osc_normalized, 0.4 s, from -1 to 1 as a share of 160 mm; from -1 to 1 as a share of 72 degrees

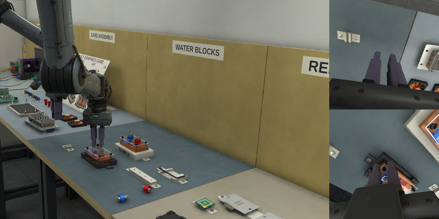R 310 56 48, 0 0 -100, 78 -62 0, 16. L 251 285 103, 0 -1 -100, 0 100 -1, 18. Base. Camera -278 -1084 505, 59 76 -25, 79 -61 3

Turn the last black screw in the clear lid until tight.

[-0.001, 0.003, 0.000, -0.002, 0.001, 0.709, 0.66, 0.000, 0.000, 0.000, 0.000, 0.000, 0.000, 0.63, 0.000, 0.000, 0.000]
